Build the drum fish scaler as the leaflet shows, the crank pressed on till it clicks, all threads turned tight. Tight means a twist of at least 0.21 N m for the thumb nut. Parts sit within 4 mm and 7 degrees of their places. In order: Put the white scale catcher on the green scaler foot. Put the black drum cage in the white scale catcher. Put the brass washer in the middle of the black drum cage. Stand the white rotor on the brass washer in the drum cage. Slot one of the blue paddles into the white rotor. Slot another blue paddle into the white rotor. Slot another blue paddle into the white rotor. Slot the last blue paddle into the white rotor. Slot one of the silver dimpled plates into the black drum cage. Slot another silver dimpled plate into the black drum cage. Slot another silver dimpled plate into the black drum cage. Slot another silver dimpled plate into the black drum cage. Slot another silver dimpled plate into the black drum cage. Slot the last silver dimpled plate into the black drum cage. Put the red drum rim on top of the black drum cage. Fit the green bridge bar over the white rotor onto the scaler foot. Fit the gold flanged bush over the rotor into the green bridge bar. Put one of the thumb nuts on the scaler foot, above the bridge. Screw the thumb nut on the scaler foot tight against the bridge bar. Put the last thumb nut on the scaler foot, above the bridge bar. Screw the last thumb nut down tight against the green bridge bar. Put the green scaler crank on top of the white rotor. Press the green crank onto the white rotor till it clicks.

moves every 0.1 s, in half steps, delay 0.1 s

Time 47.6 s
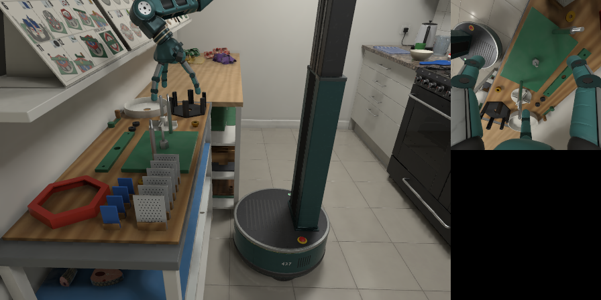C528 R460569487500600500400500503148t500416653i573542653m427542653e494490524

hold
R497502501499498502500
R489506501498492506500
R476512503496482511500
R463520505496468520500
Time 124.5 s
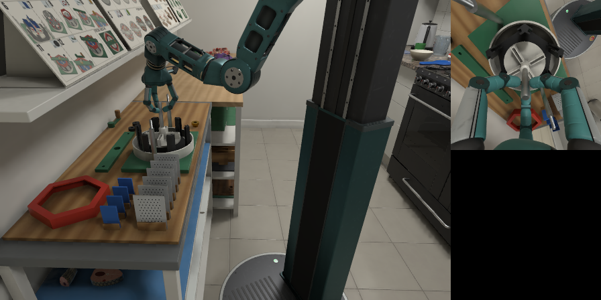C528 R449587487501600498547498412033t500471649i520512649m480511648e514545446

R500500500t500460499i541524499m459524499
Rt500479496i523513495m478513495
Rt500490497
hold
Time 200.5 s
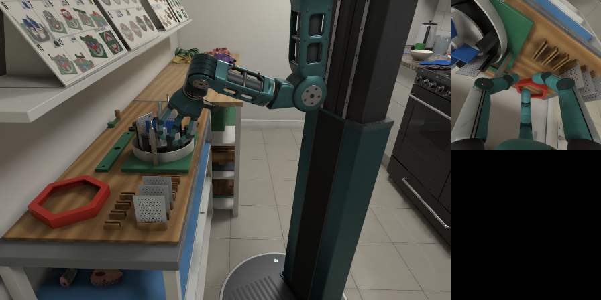C528 R465589438454589504495501400027t500478652i519511652m481511653e553553433

R495520398498496492500
R495522408
R497524420498498494500
R497522438
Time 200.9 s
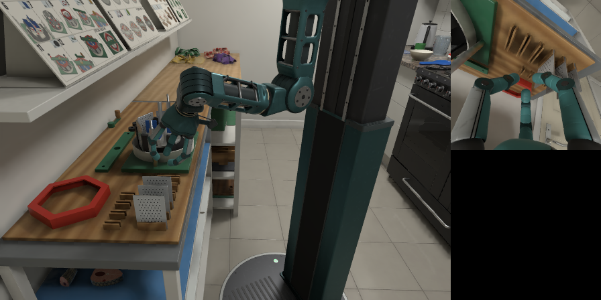C528 R464594417457590503497502400027t500478652i519511652m481511653e545553430

R497516454
R498508476
hold
R500502500
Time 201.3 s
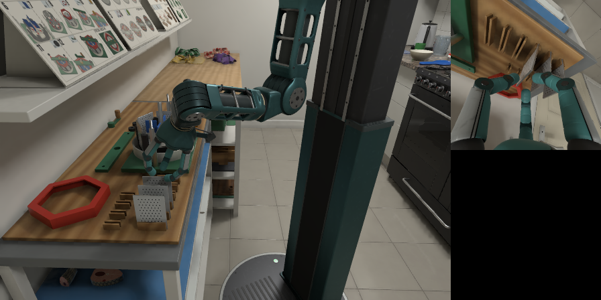C528 R464597406459591503497501400027t500478652i519511652m481511653e540553427

hold
Rt500502500i498499500m503499500
R500512500502500498500t500505500i496498500m504497500
R500522500i496498500
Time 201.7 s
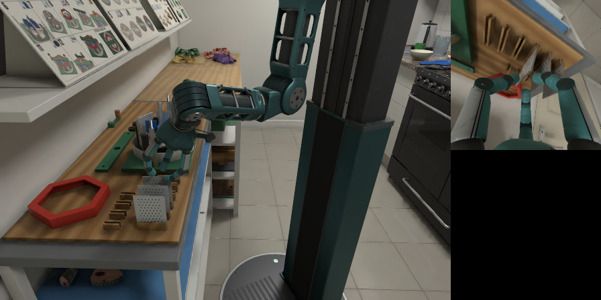C528 R464597406459591502497501400027t500478652i519511652m481511653e540553427

R500526500t500505500i496497500m505497500
R500526500500498500500t500505500i496497500m505497500
R502516500t500505500i496497500m505497500
R500504500t500505500i495497500m505497500
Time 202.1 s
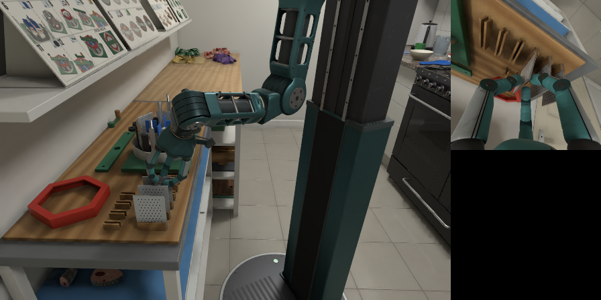C528 R464603406460592503498502400015t500485652i514508653m487508653e540553426

Rt500505500i495497500m505497500
Rt500499500i495497500m501499500
Rt500499499i494497499
Ri494496499m500500499
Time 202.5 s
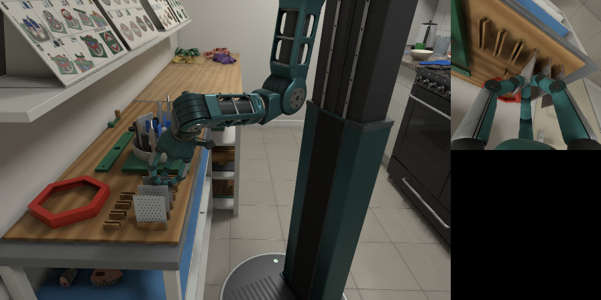C528 R464603406460592503498502400007t500487653i509505654m490506654e540553427

Rt500510496i490494494m511493494
Rt500518491i482489486m521488486
Rt500524487i475486479m527485480
R500496500
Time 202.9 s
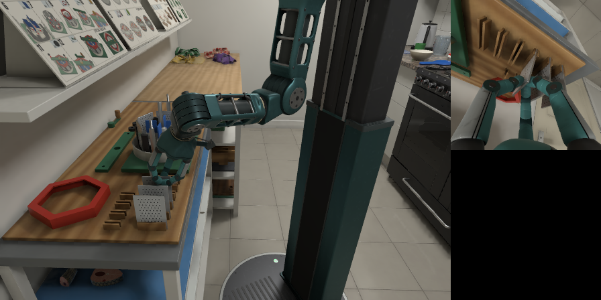C528 R464603406460592503498502400001t500488652i506504652m494504652e540553427

R500480500
R500462502
R498452508
R492448518
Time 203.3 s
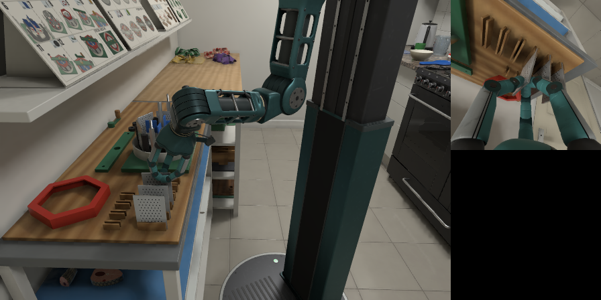C528 R464599407460592503498502400000t500489652i506503652m494503651e540553426

R484440534
R479430548500500502500
R477424558
R477422564502500504500
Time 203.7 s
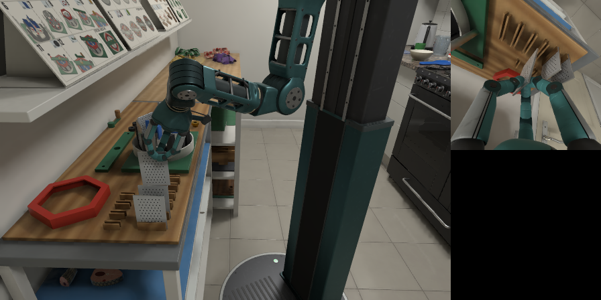C528 R461586413459591502498501400000t500489652i506503652m494503651e538553427

R475420566
R475420566
R477424570502502502500
R477430574502502504500i477487481
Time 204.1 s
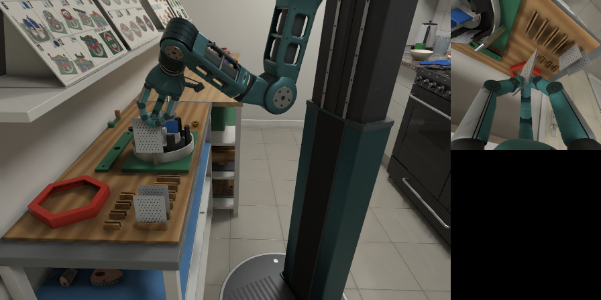C528 R456569428458591502498502400000t500489652i506503652m494503651e532552426

R479440576
R483452574502502502500
R489472566504502500500
R493490554
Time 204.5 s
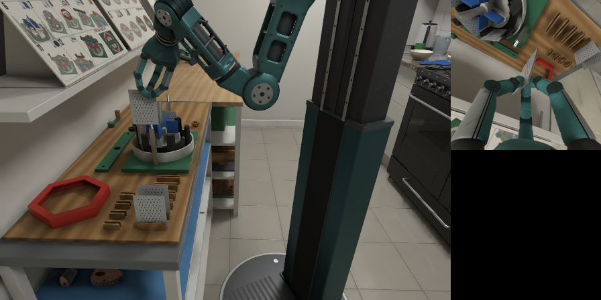C528 R451556444457590503497502400000t500489652i506503652m494503651e523550429

R495504542
R498512532502500500500
R500518526
R500522524502500498500
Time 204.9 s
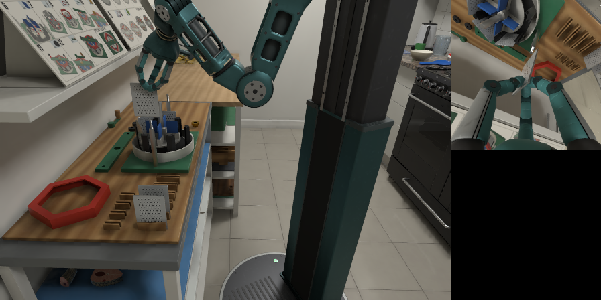C528 R450556454457590505497504400000t500489652i506503652m494503651e522550432

R502532528
R504542530
R506556534500500498500i477488482
R506564536
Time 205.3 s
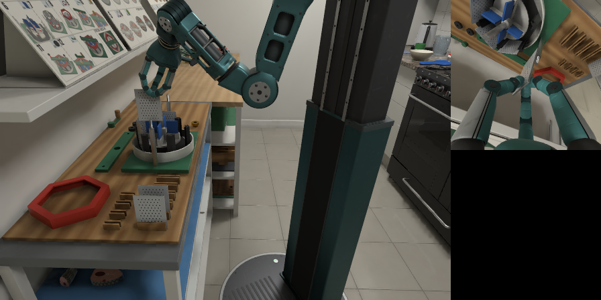C528 R451563460458591505497504400000t500489652i506503652m494503651e527551433

R506558532500498498500
R506544522
R502522510502500500500
R502506504
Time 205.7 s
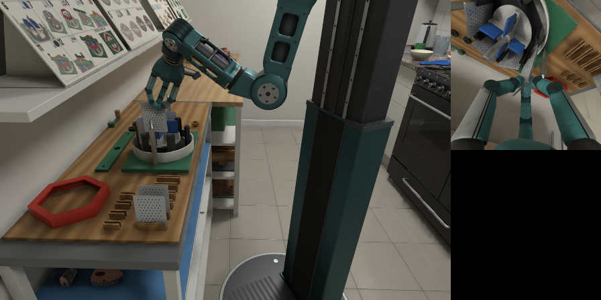C528 R452575466460592504499504400000t500489652i506503652m494503651e532552434

hold
hold
R500502500500502502500t500522487i478488483m525486480
R500504498498502506500
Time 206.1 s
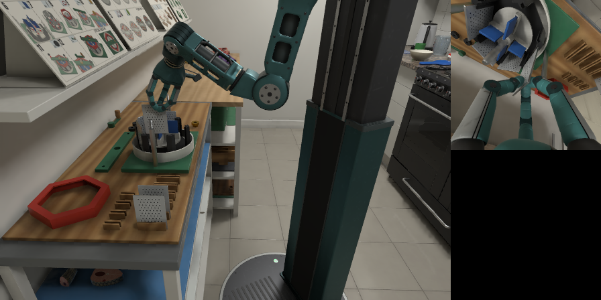C528 R452576467459591505498505400000t500489652i506503652m494503651e533552434

R502504498
R502504500
R500506500
R500508500
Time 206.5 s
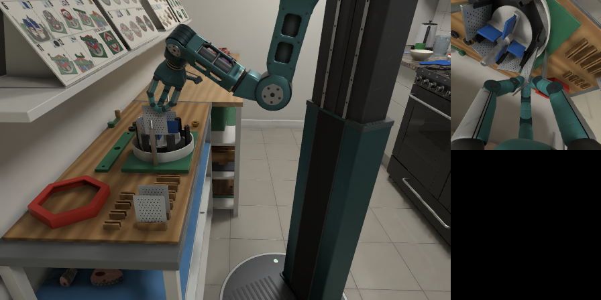C528 R452577467458590505497504400000t500489652i506503652m494503651e535552433

R500508500
R500508500
hold
Ri478489484m525487480
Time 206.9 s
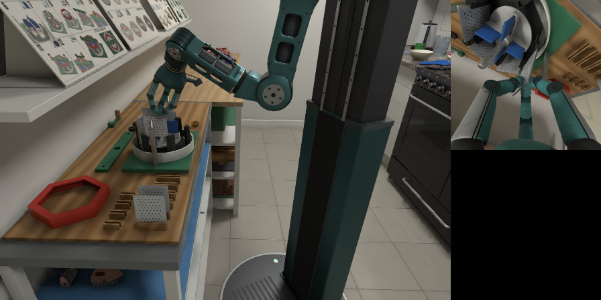C528 R452579467458591505497504400000t500489652i506503652m494503651e535552433

R500500500i478489484m526487480
Ri478489484m526487480
Ri478489484m526487480
R500500500i478489484m526487480
R500504498i478489484m526487479
R502514498i478489484m526487479
R502524500i478489484m526487479
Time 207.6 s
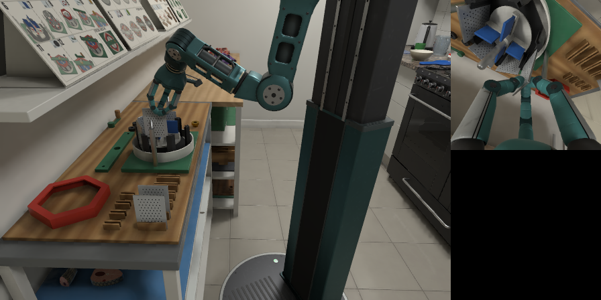C528 R452579467458590505497504400000t500489652i506503652m495503651e536552433

R500532500i478489484m526487479
R500534500i476486480m526487479
R500536500m526487479
R500538500m526487479
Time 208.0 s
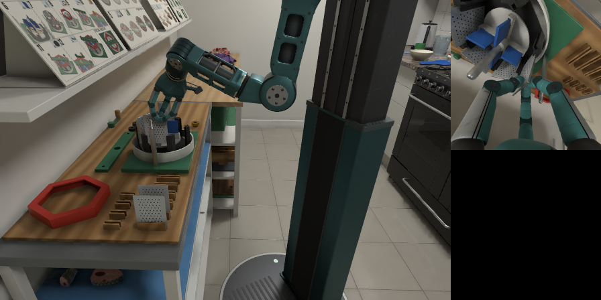C528 R452586466458591505497504400000t500489652i506503652m495503651e538553433

R500540500m524486481
R502538500
R502528500
R500516500
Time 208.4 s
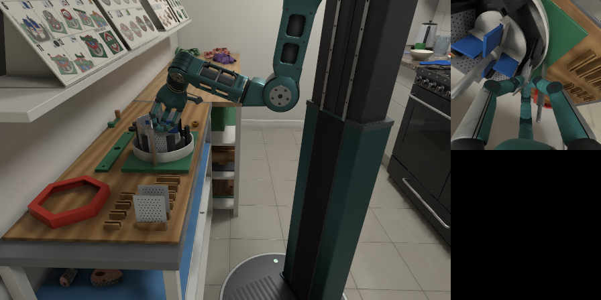C528 R452594467458590505497504400000t500489652i506503652m494503651e540553432

R500506500
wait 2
Rt500517490i481489486m519489486
Rt500506497i493496496m507496496
Rt500499500i501500500m499500500
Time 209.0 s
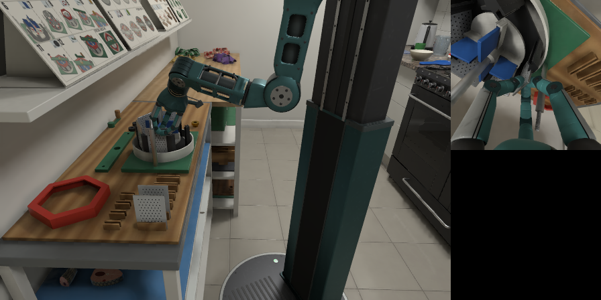C528 R452596467458590505497504400000t500488652i506503652m494503651e540553432

Rt500499500
Rt500499500i501501500m499501500
Rt500499499i502501499m498501499
Rt500495500i506504500m494504500
R500498500t500489499i513507499m488507500
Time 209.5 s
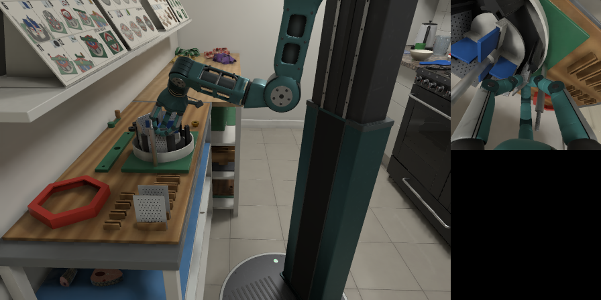C528 R452596467458590505497504400006t500485652i508505652m492505651e540553432

R500480500t500491500i511506500m490506501
R500462500t500497500i507504501
R506452496500496498500i502501501
R514454492502492496500
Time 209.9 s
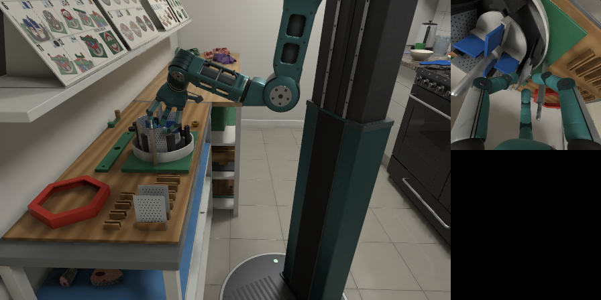C528 R452591466458591505497504400028t500477652i519511652m482511652e540553432

R520464490502488496500t500501500
R522478486502484496500
R522486480504484494500
R520490474504482494500
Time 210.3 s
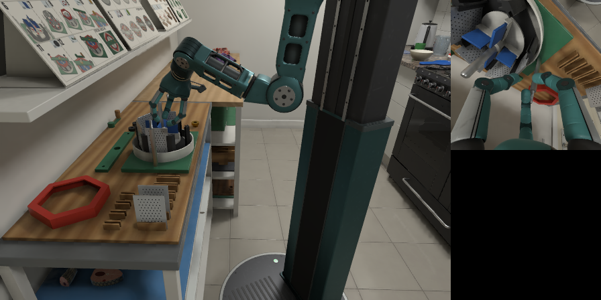C528 R457584464460592502507505400027t500478652i519511652m481511652e542553432

R517496462504478492500
R513500448504474490500
R509506428506468488500
R507512412506462486500
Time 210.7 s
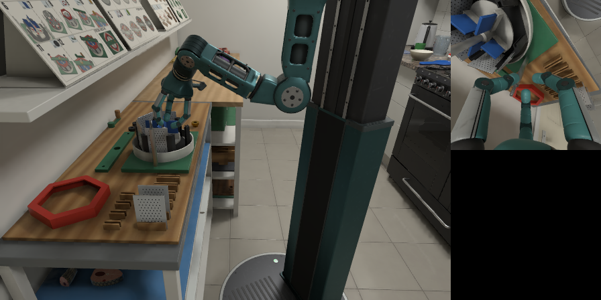C528 R460583454466594499525508404027t500478652i519511652m481511652e545553431

R503518404506460484500
R499522400504460484500
R495524400504460486500
R495526400502460484500
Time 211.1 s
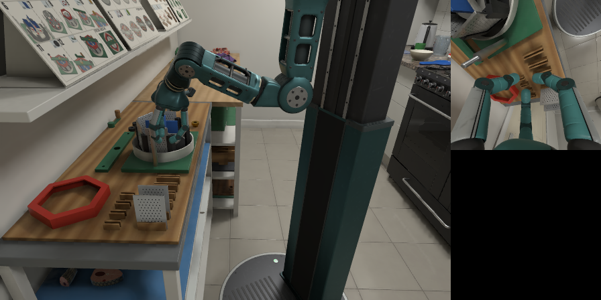C528 R461587433478598496553508416027t500478652i519511652m481511652e545553431

R493528400502460484500
R493526402502462484500
R495524408500466486500
R495524416500470486500
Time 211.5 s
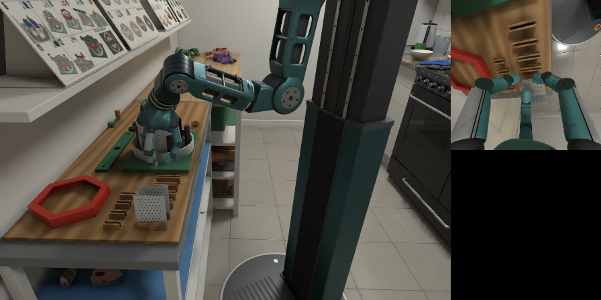C528 R460593412492599494575502434027t500478652i519511652m481511652e539553428

R495520436500476490500
R497512454500482492500
R500506476
hold
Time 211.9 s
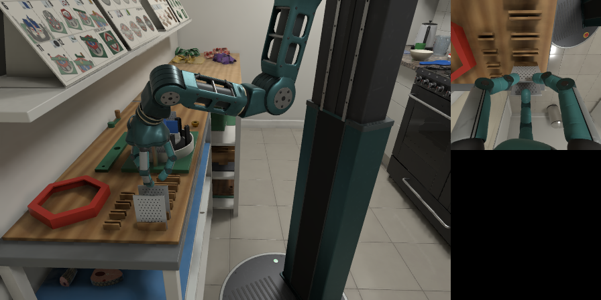C528 R460597399500600494585497448027t500478652i519511652m481511652e532552424

R500500502498500500500
hold
hold
hold
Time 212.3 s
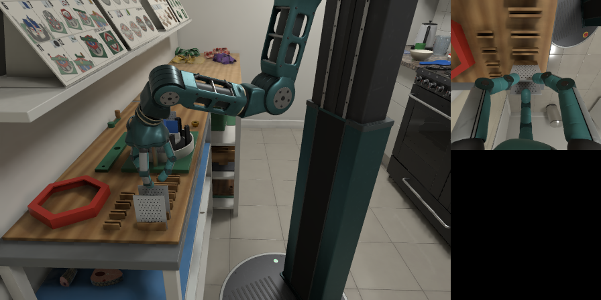C528 R460597399500600493585496448027t500478652i519511652m481511652e532552424

hold
hold
R498500500
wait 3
R502512500t500505500i496498500m503498500
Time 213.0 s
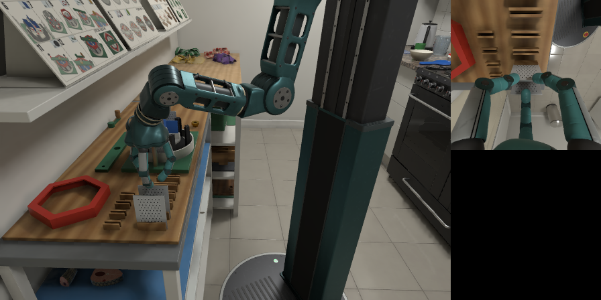C528 R460597399500600493585496448027t500478652i519511652m481511652e532552424

R502524500498500502500
R502528500t500505500i496498500m504498500
R500524500t500505500i496497500m504498500
R500514500t500505500i496498500m504498500
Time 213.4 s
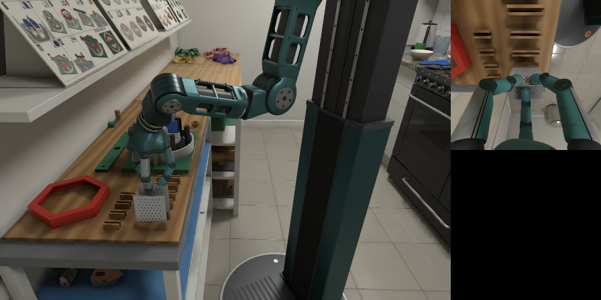C528 R460603399500600493585497448017t500484652i515509653m485509652e533552424

Rt500505500i496497500m504498500
Rt500505500i495497500m504498500
Rt500505500i495497500m504498500
Rt500505500i495497500m504498500
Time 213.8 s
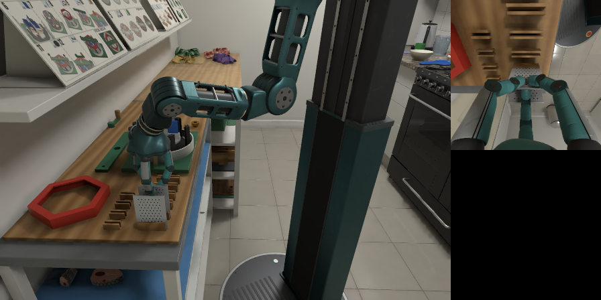C528 R460603399499600493585497448007t500490653i510506653m488507653e533552424

Rt500499500i495497500m500500499
Rt500502499i498499499m503498499
Rt500510495i489494493m513493493
Rt500518490i480488485m522487486
R500498500t500521487i475485479m527484480
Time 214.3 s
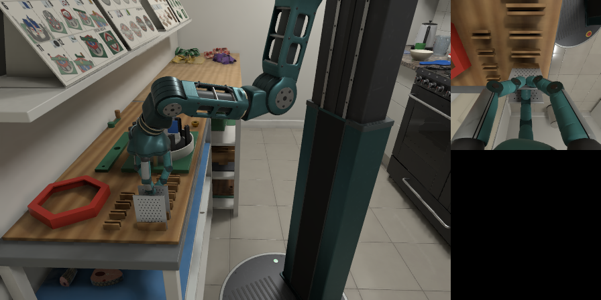C528 R460603399499600493585497448002t500493652i507504652m489506653e533552424

R500480500
R500462502
R502456512500504500500
R504458530500508498500
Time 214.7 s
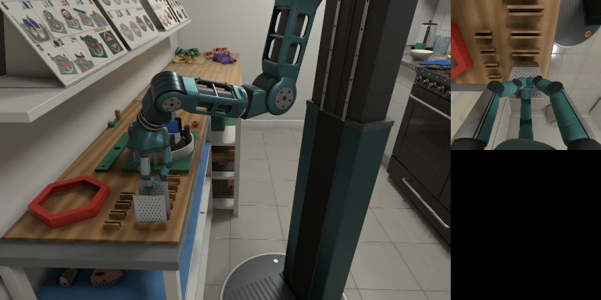C528 R460599399499600493585497448000t500494652i506503652m490506652e533552424

R511460558502518498500
R517462580502526498500
R519462594502530498500
R519460600502530498500
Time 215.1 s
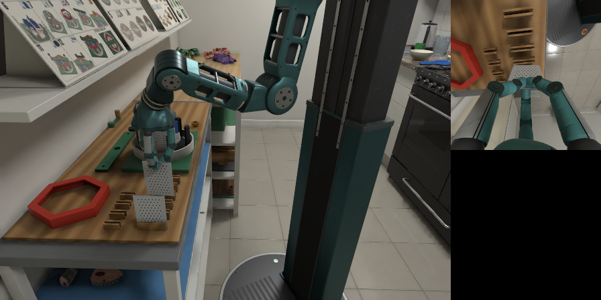C528 R462590410499600493578496437000t500494652i506503652m490506652e535552427

R519462602502532498500
R519462602502532498500
R519462602502532498500
R517464602504532498500
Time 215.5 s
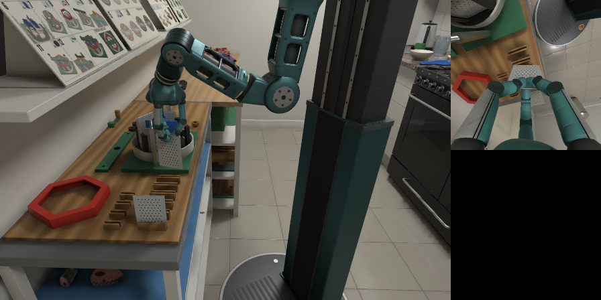C528 R466582432499600494561496421000t500494652i506503652m490506652e537553430

R515468604504534498500
R513470606504534498500
R511476604504532498500
R507482602504530498500
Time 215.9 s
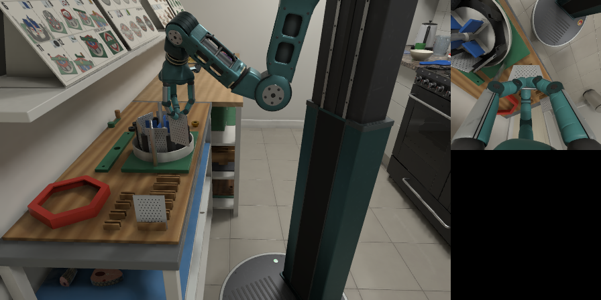C528 R470574457498600495537496407000t500494652i506503652m490506652e532552434

R503490598502530498500
R499496594502528500500
R495502582504524500500
R491506572504520500500
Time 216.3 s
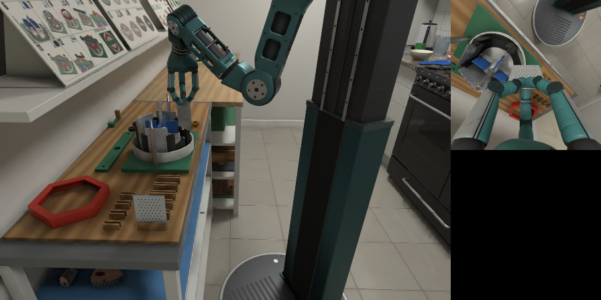C528 R471573475498600496519496402000t500494652i506503652m490506652e526550439

R485508570502520502500
R481510570502520502500
R483508562502518502500
R487506548502514502500
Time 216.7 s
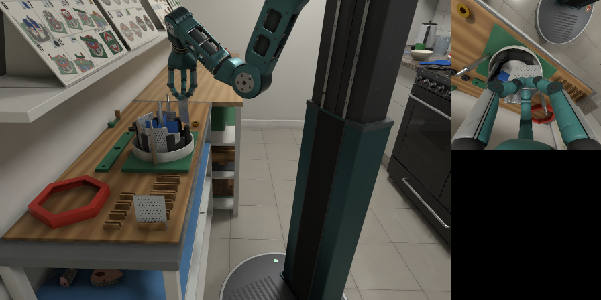C528 R468575491497600497504497400000t500494652i506503652m490506652e521548446

R492504526
hold
hold
hold
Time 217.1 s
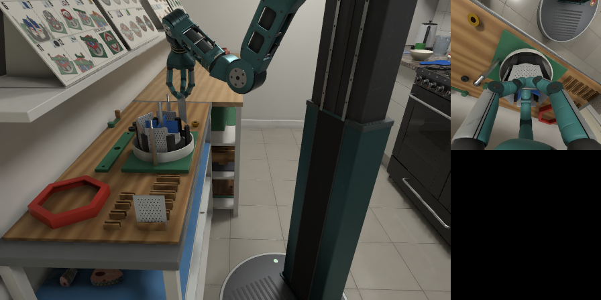C528 R466576497496600498498498400000t500494652i506503652m490506652e518546449

hold
hold
R500502500500500502500
hold
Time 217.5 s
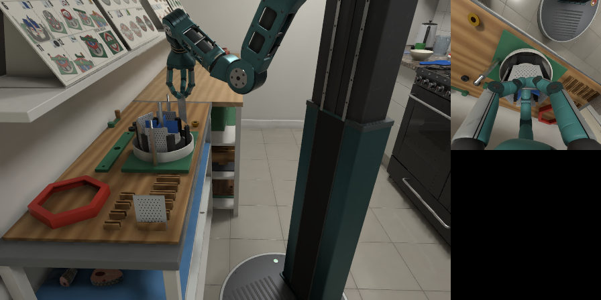C528 R466576497496600498498498400000t500494652i506503652m490506652e518547449

R502504500
R502506500
R500506500
R500506500
